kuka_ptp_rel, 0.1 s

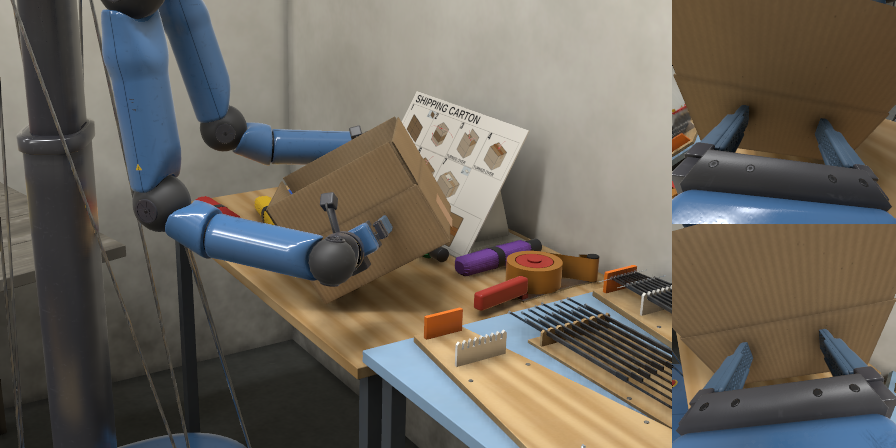R joints 24 -1 88 79 -100 54, 446 -144 159, 22 96 -18, 85 -10 51, 94. L joints 11 8 77 79 -100 52, 472 70 160, -1 -98 -18, -85 10 -51, 94. Torso joints 711. Base. Camera 403 -1907 821, 0 94 -34, 100 0 0

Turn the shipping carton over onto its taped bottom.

R: PTP_REL {A1 -0.29, A2 1.19, A3 -2.56, A4 -0.82, A5 -0.36, A6 4.03}
L: PTP_REL {A1 -0.25, A2 1.39, A3 -3.20, A4 -0.86, A5 -0.40, A6 3.59}
L: GRIP(93.5)
